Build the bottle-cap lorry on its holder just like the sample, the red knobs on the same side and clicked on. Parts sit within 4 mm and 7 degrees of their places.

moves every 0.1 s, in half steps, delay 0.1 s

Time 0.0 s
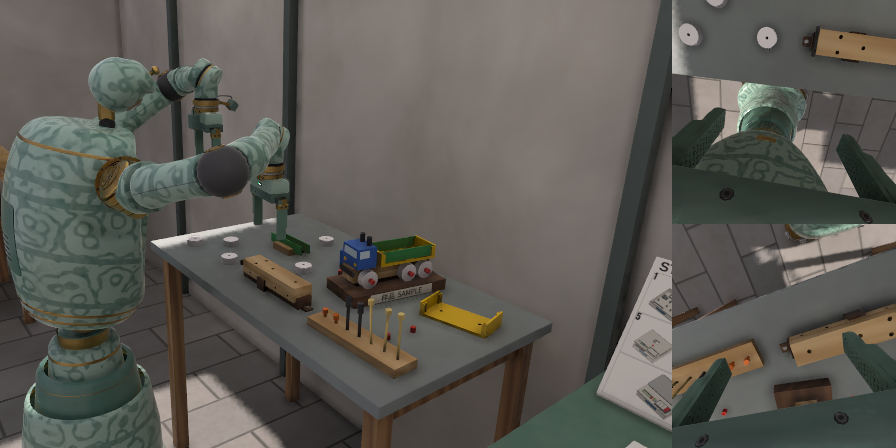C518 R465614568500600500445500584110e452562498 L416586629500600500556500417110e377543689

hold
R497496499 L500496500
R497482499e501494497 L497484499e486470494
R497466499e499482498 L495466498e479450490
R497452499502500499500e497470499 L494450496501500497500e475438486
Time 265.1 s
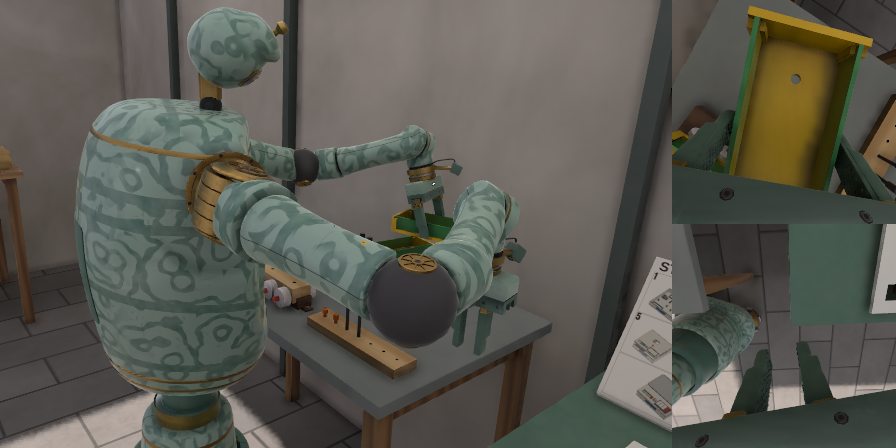C518 R555616447500600499578499438026e523566383 L558615586526595484448499414091e475582604

B440501573
B443501569
B449501561
B459501549
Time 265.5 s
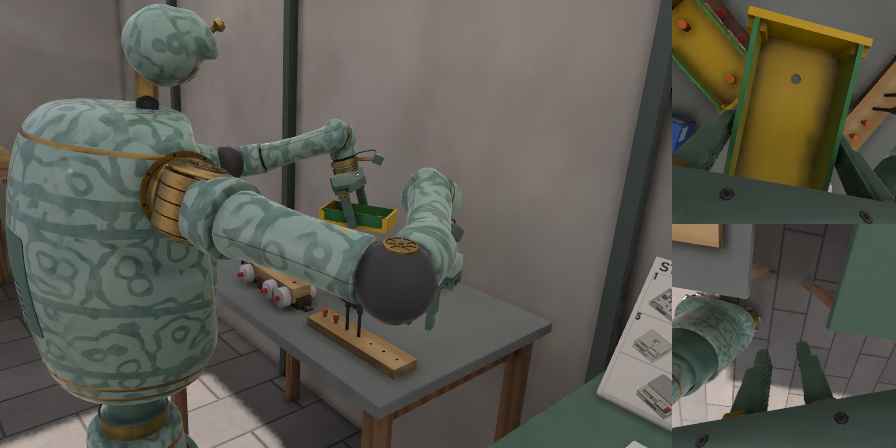C518 R538616464501600499589499455026e520566395 L512614600529595489467500406091e428582601

B471501534
B485501518
hold
hold
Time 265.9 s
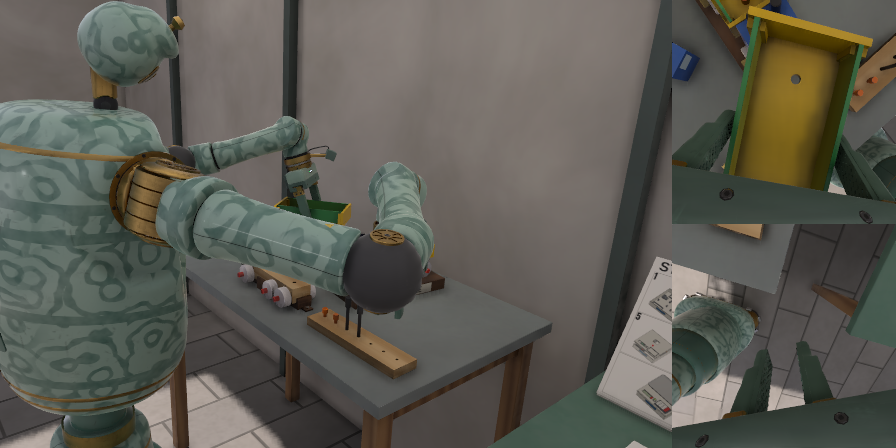C518 R528616470501600499594499465026e517566400 L488614603530595493477500403091e404582595

hold
hold
hold
hold
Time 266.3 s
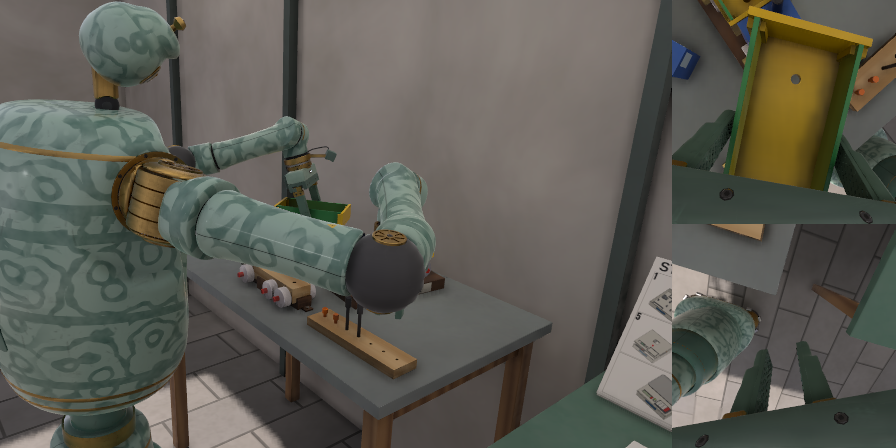C518 R528616471501600499594499465026e517566400 L488614604529595493477500403091e404582595

L492514497500508500500
L479530494500518500500
L467548492500530500500
L459560489500538500500
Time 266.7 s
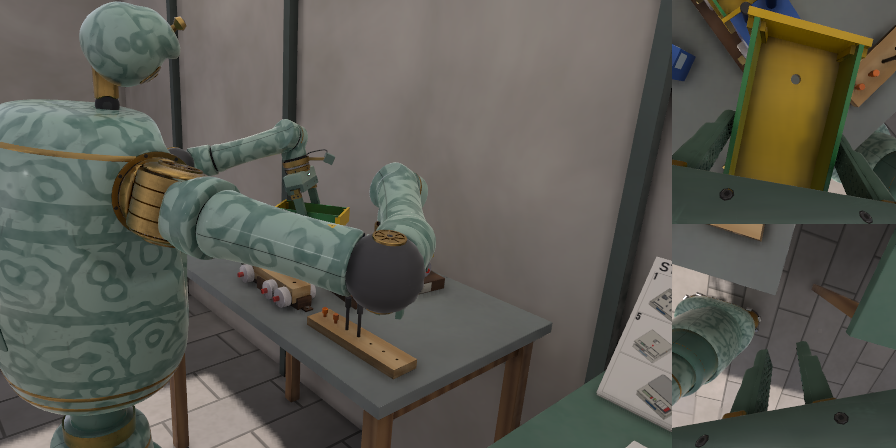C518 R528616471500600499594499465026e517566400 L487617603529595491471500404091e402584596

L454570484500548500500
L451574486500552500500
L453570485500548500500
L456562488500542500500
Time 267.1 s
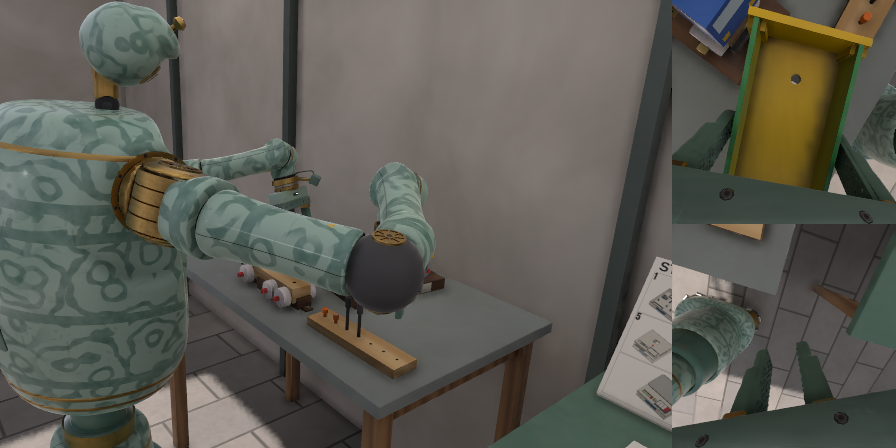C518 R528616471500600499594499465026e517566400 L478631600524595482442500419091e395592595

L467548492500530500500
L478534495500520500500
L487518497
hold
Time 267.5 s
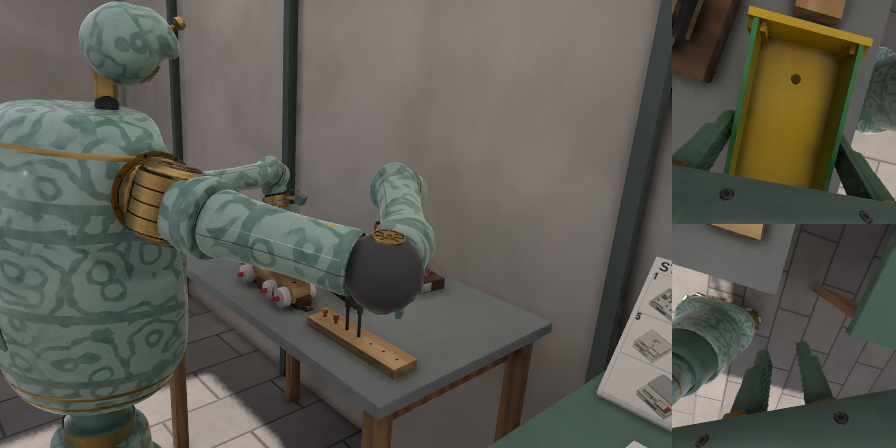C518 R528616471501600499594499465026e517566400 L471642599520595477425500434091e390597594

hold
hold
L499514498501502502500
L499528498501504502500
L497534499500504500500
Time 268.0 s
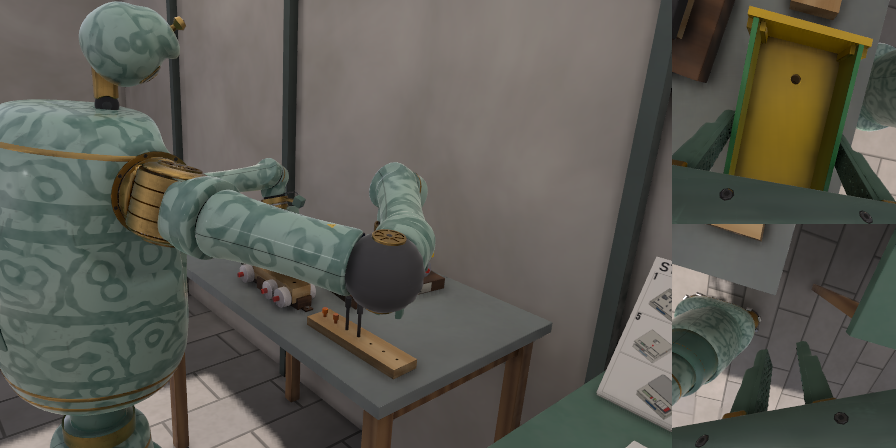C518 R528616471501600499594499465026e517566400 L470643598519595477424499436091e390598594

L497532499500504500500
L497528499
L499522498
L499512498
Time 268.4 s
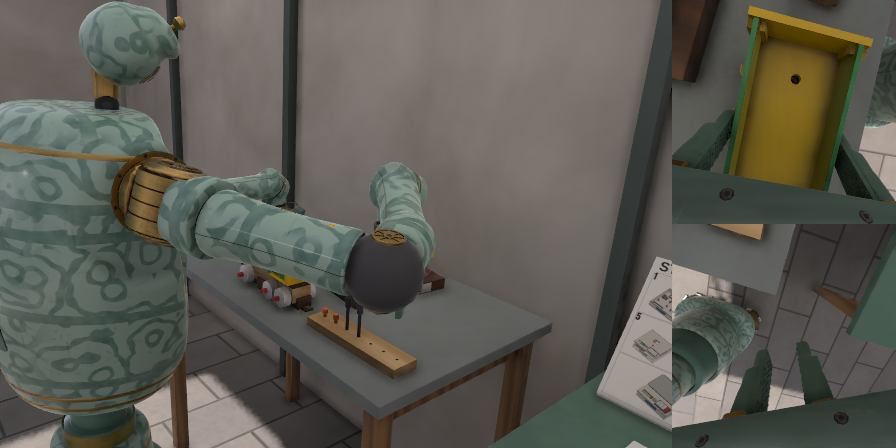C518 R528616471501600499594499465026e517566400 L470650598518595476422499438091e391600592

hold
hold
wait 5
L499502498
L500506500501500497500
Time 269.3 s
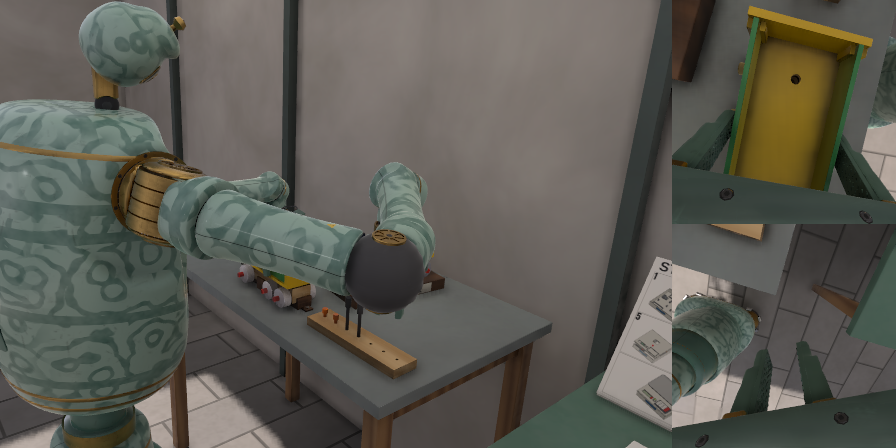C518 R528616471501600499594499465026e517566400 L470651598518595476422499438091e391601592

L500508500
L498508501
L499506498
L499504498
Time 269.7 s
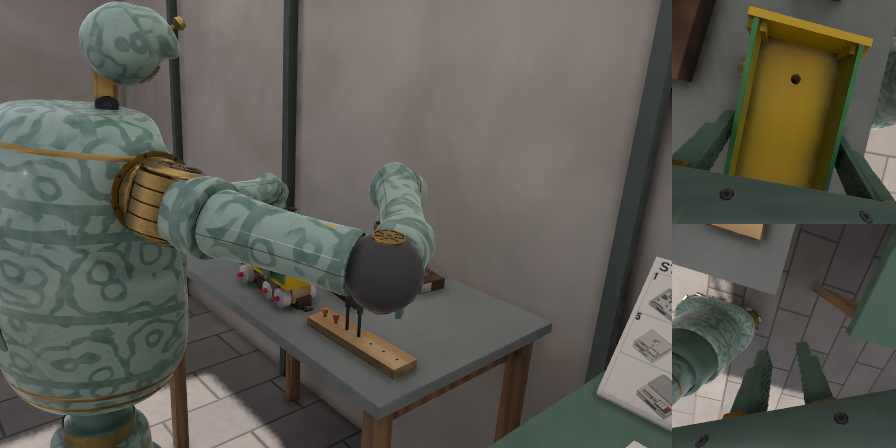C518 R528616471501600499594499465026e517566400 L470653598519595477422500438091e390602591

hold
hold
L499504498500500500515
hold
hold
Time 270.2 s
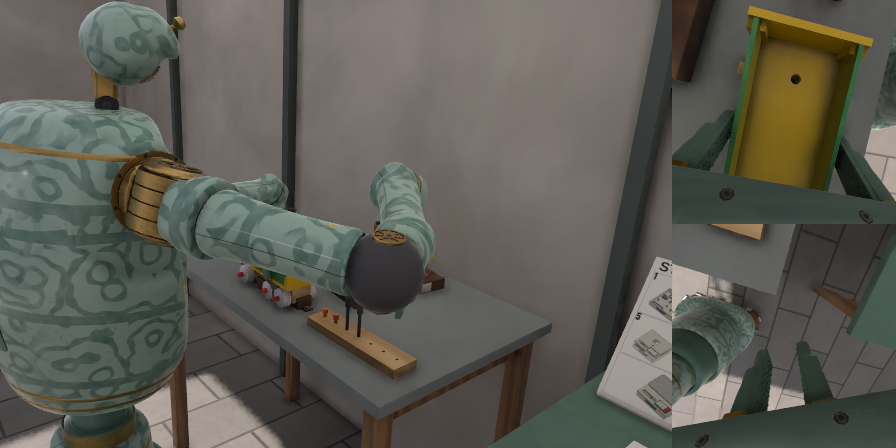C518 R528616471501600499594499465026e517566400 L470653598519595476422500438099e390602591

hold
L498500501
hold
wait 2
L500484500
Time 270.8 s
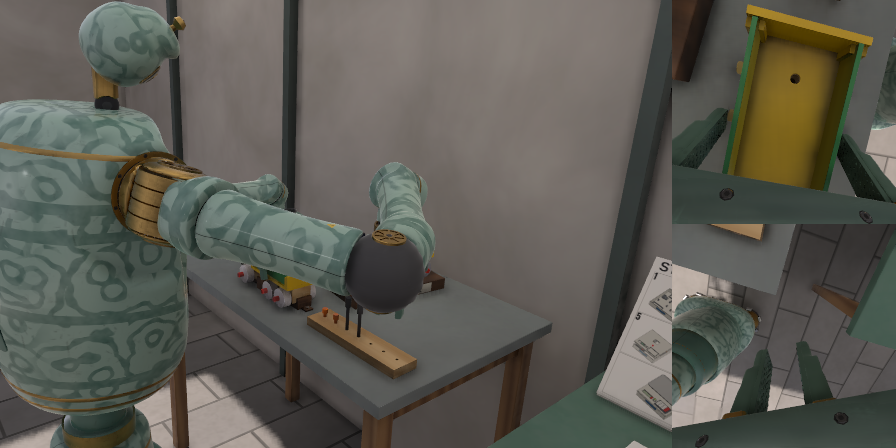C518 R528616471501600499594499465026e517566400 L470653598519595476422500438106e390602591

L501464497
L506442490503500501500
L515432477504502503485
L534446452508504507500
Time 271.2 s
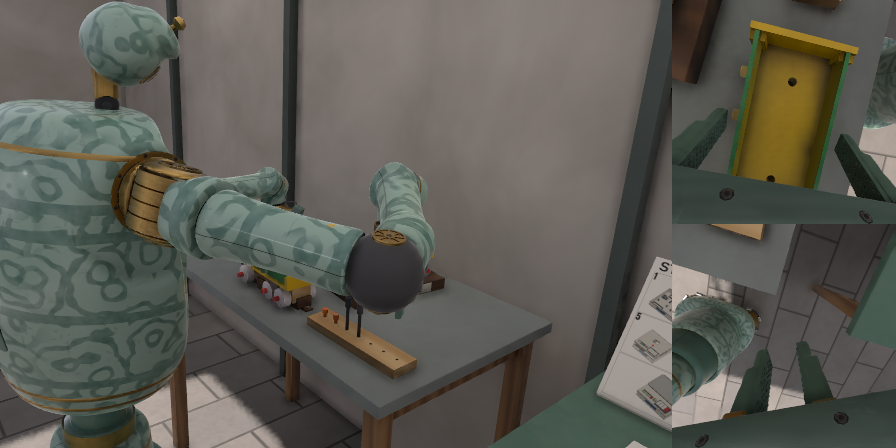C518 R528616471501600499594499465026e517566400 L470646597519596477422500438106e390599593

L551470428512504510474
L561494415515506513500
L562508414517506512476
L562518414517506512500e588500443
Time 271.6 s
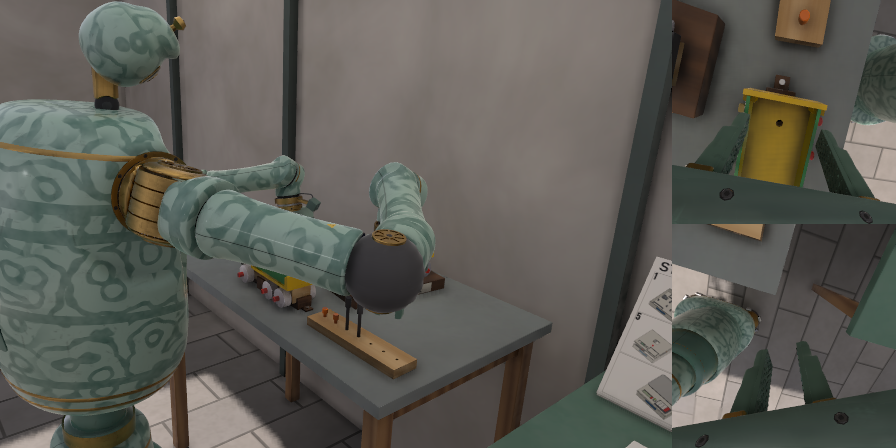C518 R528616471501600499594499465026e517566400 L480639585512598484420500440067e402595591

L561522415517506512490
L555522422516506510500
L547518432513504509500
L533514450509502505500
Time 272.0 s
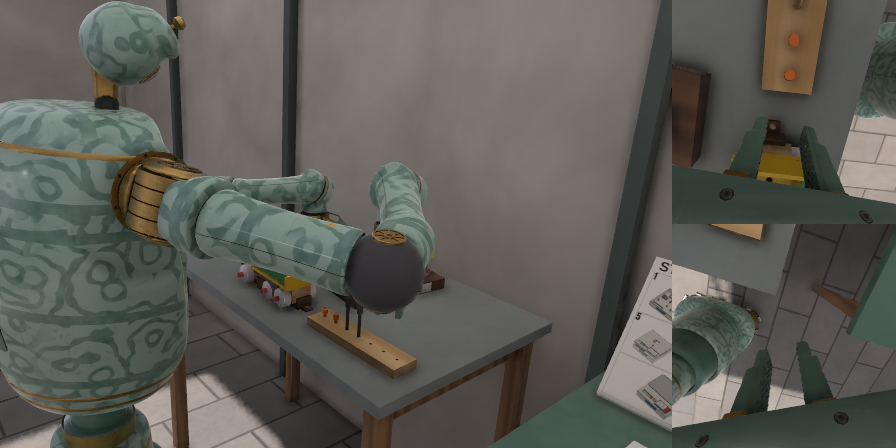C518 R528616471501600499594499465026e517566400 L493643568503600495417500443032e420594578

L522508467505502502500
L511504486
hold
L500502500
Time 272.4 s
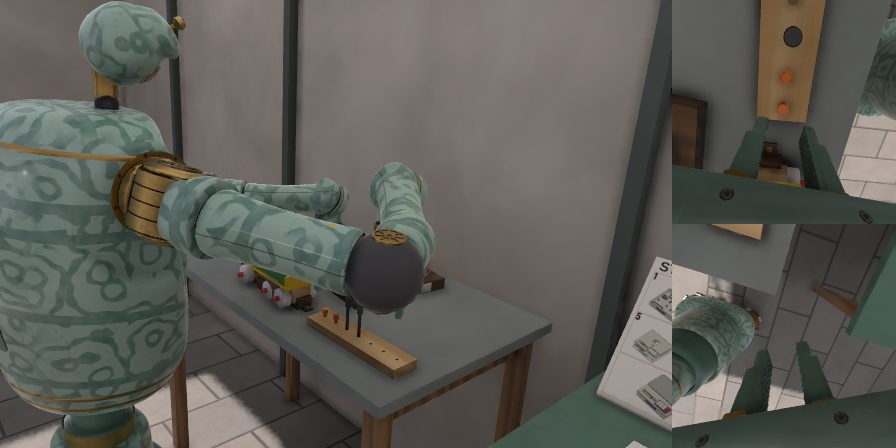C518 R528616471501600499594499465026e517566400 L498645560499600500417500445032e427592571

hold
hold
hold
L500518500
L500534500
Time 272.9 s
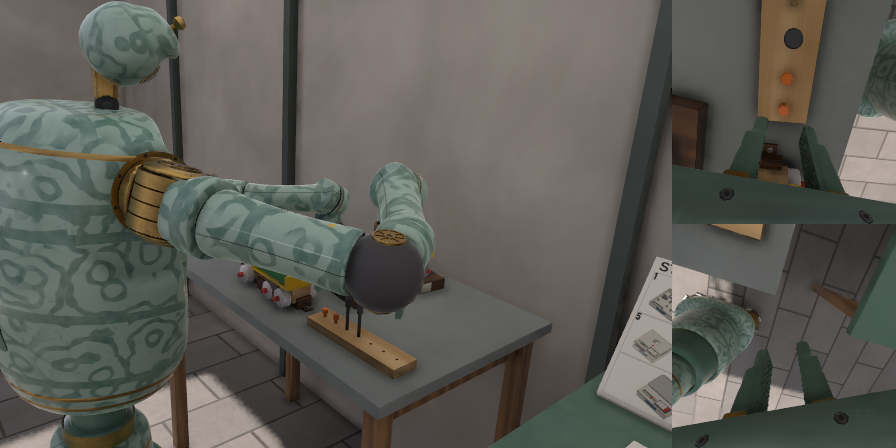C518 R528616471501600499594499465026e517566400 L498645560500600500417500445032e427592571

L499546498
L498546501502500499500
L497542499
L500534500
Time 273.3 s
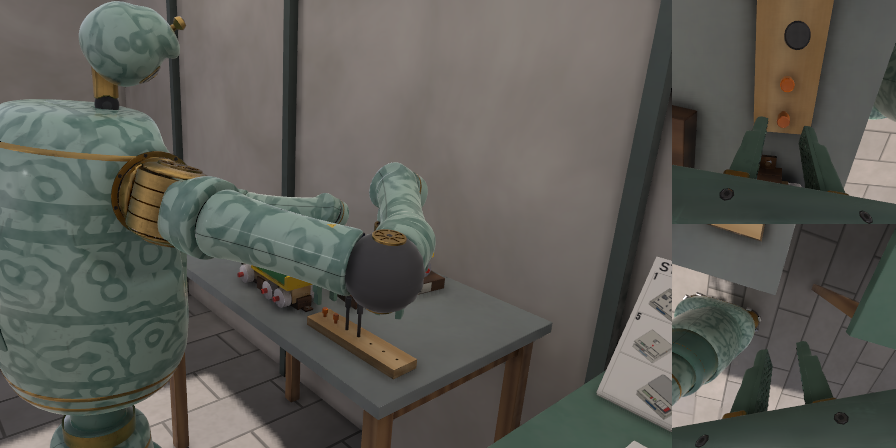C518 R528616471501600499594499465026e517566400 L498654560499600500417500445032e427596568

L500528500
L498524501
L497514499
hold
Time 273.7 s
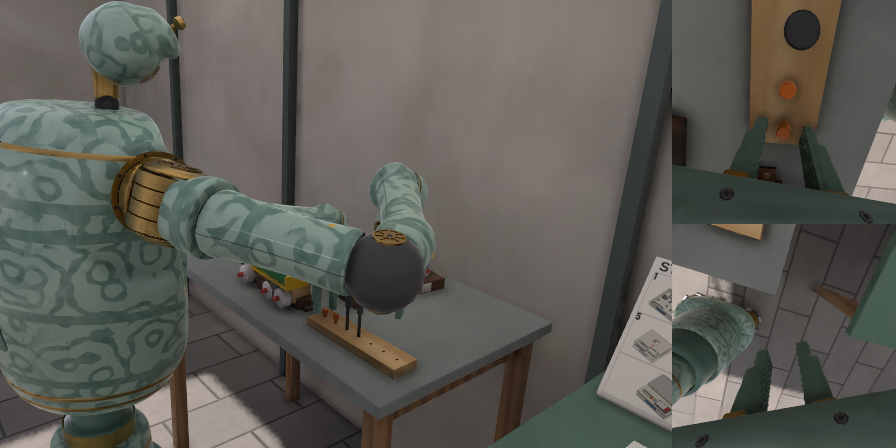C518 R528616471501600499594499465026e517566400 L498660560500600500417500445032e427598567

L500500500
hold
L500502500500500500468
hold
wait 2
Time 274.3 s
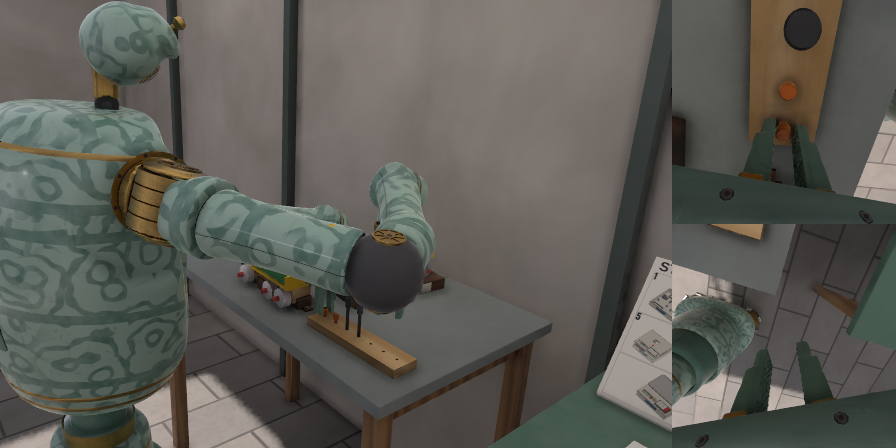C518 R528616471501600499594499465026e517566400 L498660560500600500417500445013e427598566

hold
hold
L500486500
L500470500
L497458504
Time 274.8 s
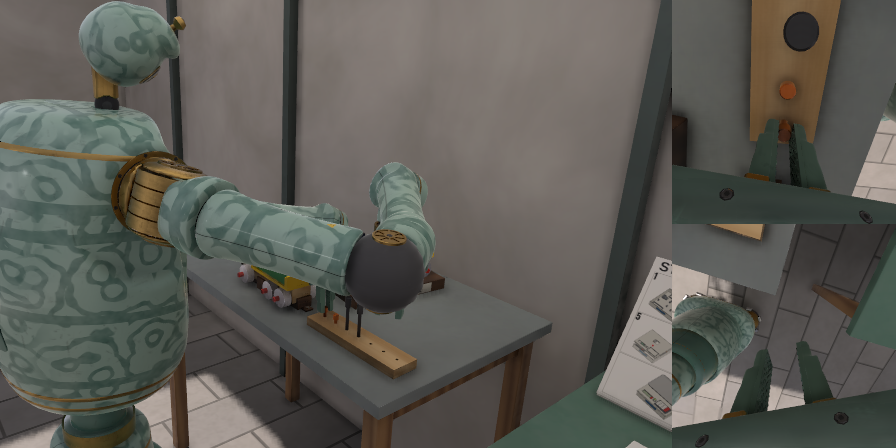C518 R528616471500600499594499465026e517566400 L498658560500600501417500445013e427598567

L493458508
L480456523
L468454540
L459444558
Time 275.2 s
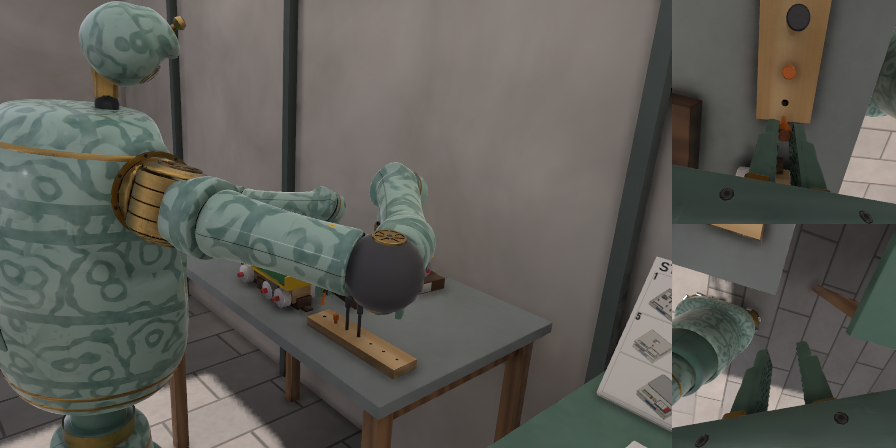C518 R528616470500600499594499465026e517566400 L496648563500600501417501445013e425595571

L453436568
L447434573
L445442574
L448472570
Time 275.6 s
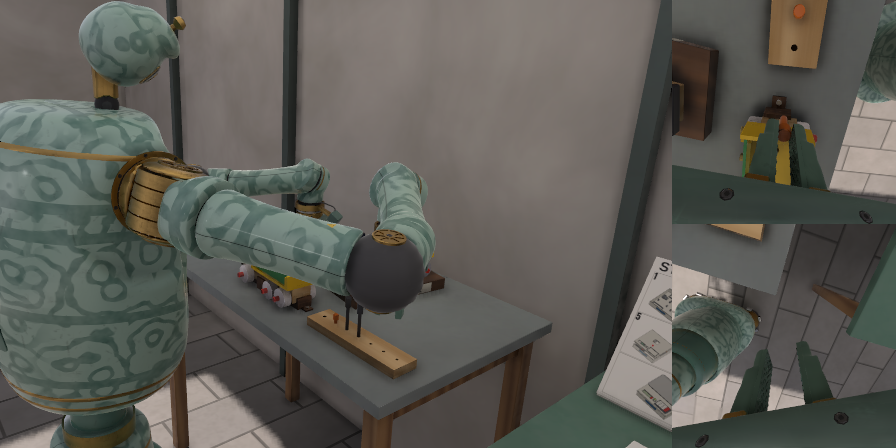C518 R528616471500600499594499465026e517566400 L486635577501600501417501445013e416591584

L455502562
L469522542
L483526524
L494518510
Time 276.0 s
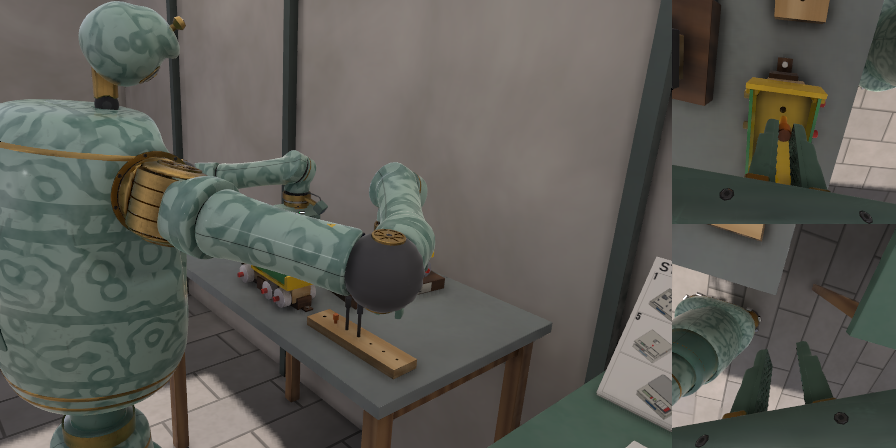C518 R528616471500600499594499465026e517566400 L478635588500600500417500445013e407590590

hold
hold
hold
L499516498498498501500
L499530498
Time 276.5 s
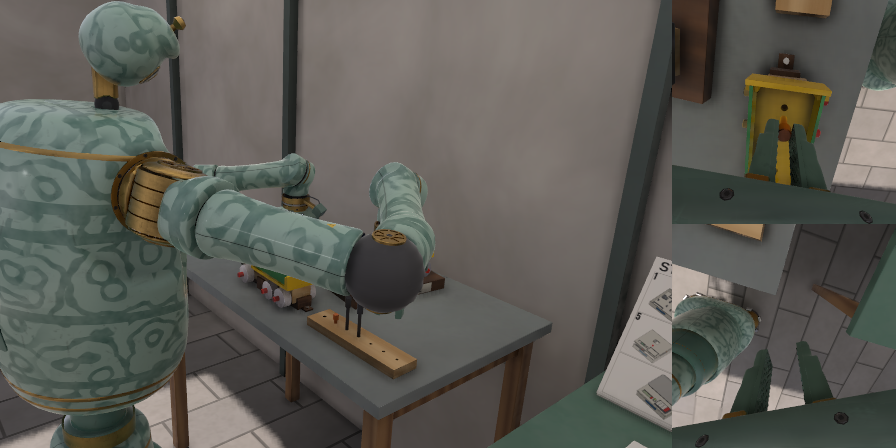C518 R528616471501600499594499465026e517566400 L478637589500600500417500445013e406591590

L499534498
L500528500
L500518500
hold
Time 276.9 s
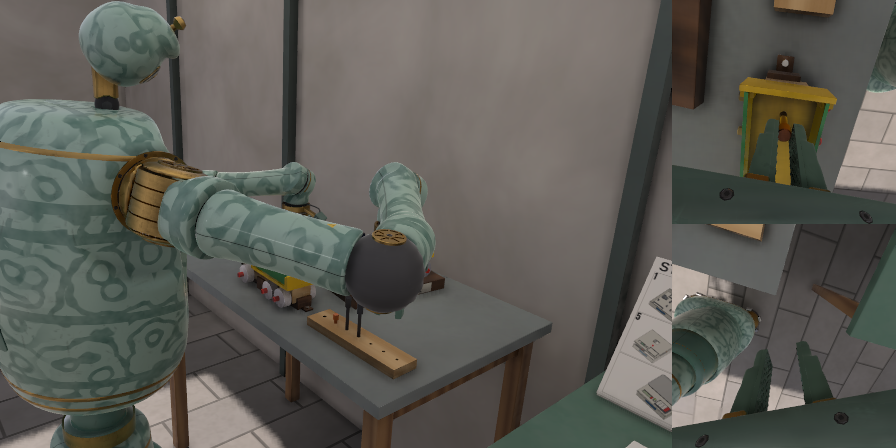C518 R528616471501600499594499465026e517566400 L478643588499600500417499444013e406594589

hold
hold
L497502499
L497506499
L498510501501502502500
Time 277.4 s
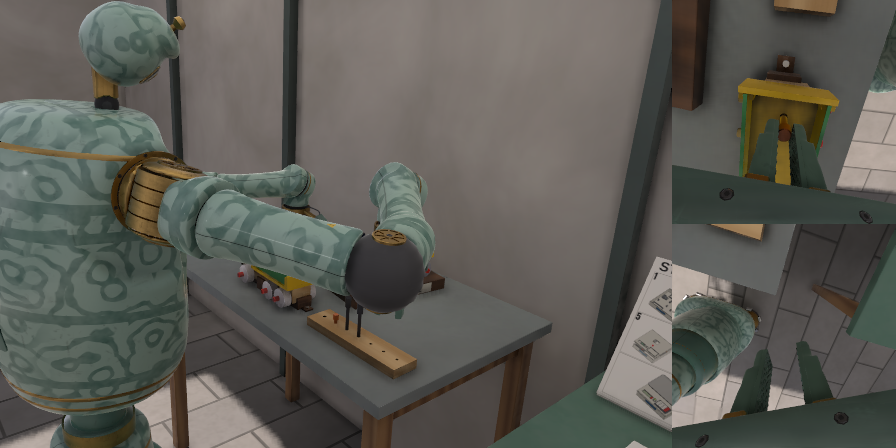C518 R528616471501600499594499465026e517566400 L478644588499600500417499444013e406594589

L498512501
L500510500500500500500
L499510498
L499510498
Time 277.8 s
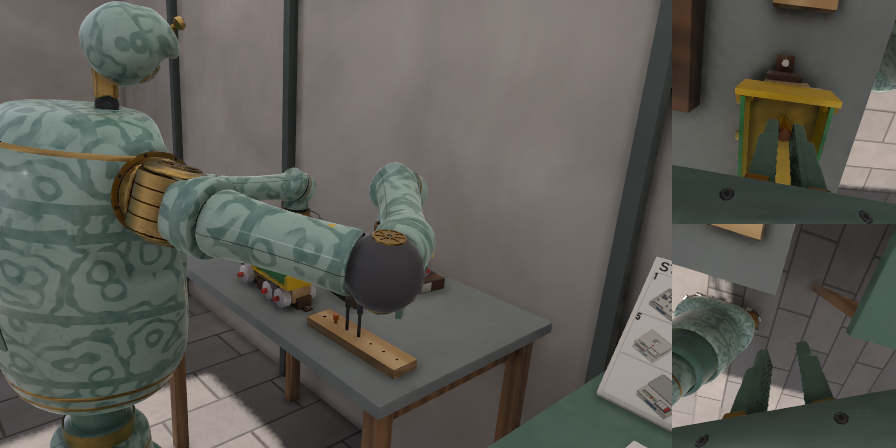C518 R528616471501600499594499465026e517566400 L478646589499600500417499444013e406595588

L500510500
L500510500
L500512500
L497512499
